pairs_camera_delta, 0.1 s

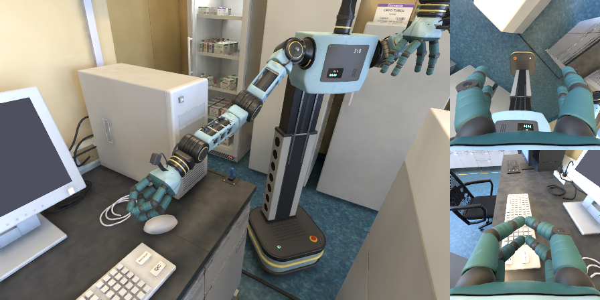R -212 149 577, -56 70 -44, -80 -33 50, 0, tips 19 -6 131, 19 7 130, -19 6 131, -19 -7 130. L 533 -235 696, -4 86 50, -96 10 -26, 112, tips 19 66 131, 19 -66 131, -19 -66 131, -19 66 131. Camera 612, 5 -87 -50

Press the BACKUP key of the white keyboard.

R: position x=-1 y=+27 z=+15 thumb thumb_x=+0 thumb_y=+2 thumb_z=-1 index index_x=+0 index_y=-3 index_z=-2 middle middle_x=+0 middle_y=-3 middle_z=-2 ring ring_x=+0 ring_y=+3 ring_z=-1 | L: position x=-2 y=+27 z=+14 rotation rx=-0.1 ry=+0.0 rz=+0.0
